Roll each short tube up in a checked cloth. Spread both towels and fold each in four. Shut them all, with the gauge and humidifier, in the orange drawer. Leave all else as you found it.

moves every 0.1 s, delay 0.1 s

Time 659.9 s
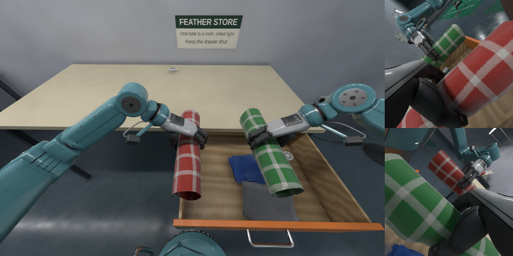C549 R562590311485599500401485500070t515500624i521585625m504585626e631552255 L499590311514599500401514501069t515495624i521411625m504410625e409574286 E500549

B500494499
B500495500
B500496501
hold
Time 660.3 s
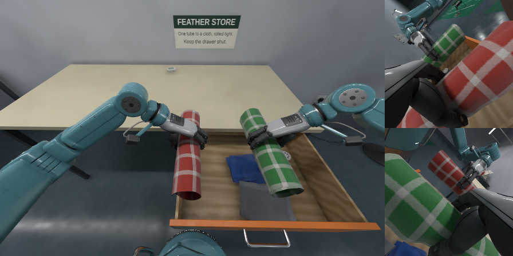C549 R562590311485599500401485500070t515500624i521585625m504585626e631552255 L499590311514599500401514501069t515495624i521411625m504410625e409574286 E500549

hold
B500499499
B500497499
B500495500
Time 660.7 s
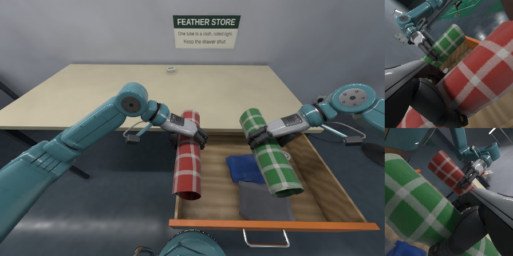C549 R562590311485599500401485500070t515500624i521585625m504585626e632552255 L499590311514599500401514501069t515495624i521411625m504410625e409574286 E500549

B500494500
B501493500
B501492500
B500491500
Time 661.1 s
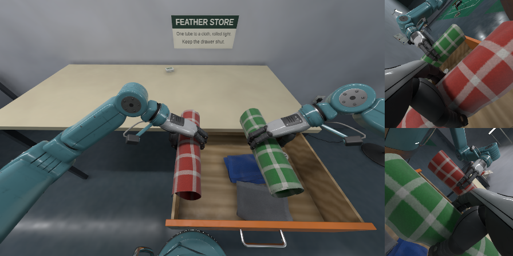C549 R562590311485599500401485500070t515500624i521585625m504585626e631552255 L499590311514599500401514501069t515495624i521411625m504410625e409574286 E500549

B500491500
B500491500
B500490500
B500490500
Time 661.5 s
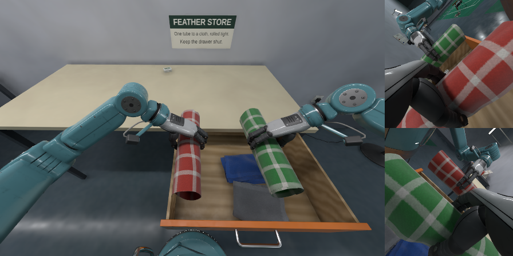C549 R562590311485599500401485500070t515500624i521585625m504585626e631552255 L499590311514599500401514501069t515495624i521411625m504410625e409574286 E500549

B500490500
B500491500
B500492500
B500493500
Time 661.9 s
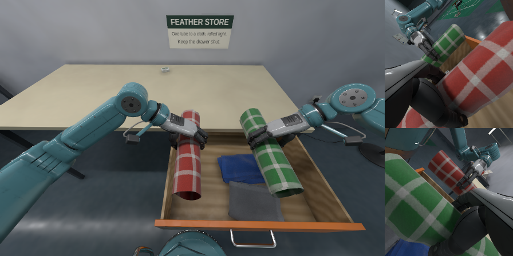C549 R562590311485599500401485500070t515500624i521585625m504585626e631552255 L499590311514599500401514501069t515495624i521411625m504410625e409574286 E500549

B500495500
B500496500
B500497500
hold
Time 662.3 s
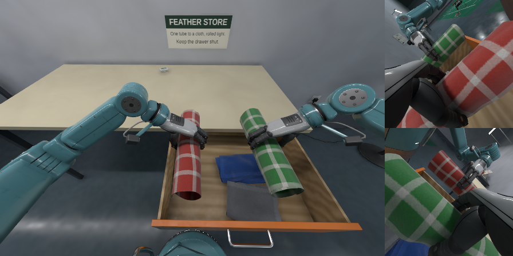C549 R562590311485599500401485500070t515500624i521585625m504585626e631552255 L499590311514599500401514501069t515495624i521411625m504410625e409574286 E500549

B500499500
B500497500
B500495500
B500493500
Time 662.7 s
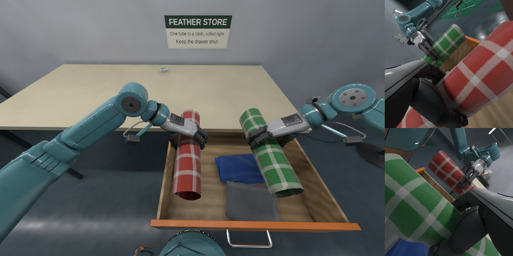C549 R562590311485599500401485500070t515500624i521585625m504585626e631552255 L499590311514599500401514501069t515495624i521411625m504410625e409574286 E500549

B500492500
B500491500
B500491500
B500492500
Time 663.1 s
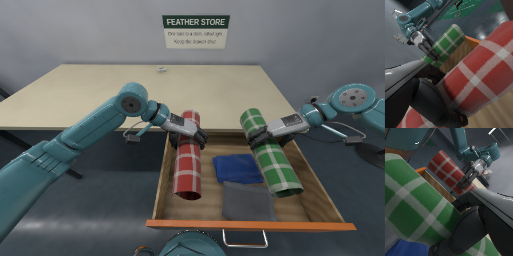C549 R562590311485599500401485500070t515500624i521585625m504585626e631552255 L499590311514599500401514501069t515495624i521411625m504410625e409574286 E500549

B500493500
B500495500
hold
hold
